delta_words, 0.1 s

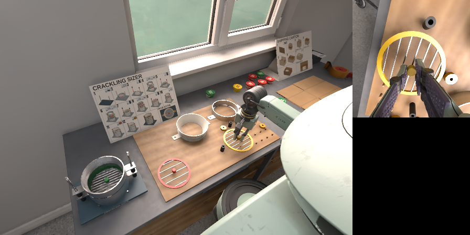R 313 671 576, 0 100 0, -75 -1 66, 16. Base. Camera 736, 0 69 73, 100 0 0

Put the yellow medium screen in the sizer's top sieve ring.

R left 24 up 32 near 9 tipaway 0 close 8
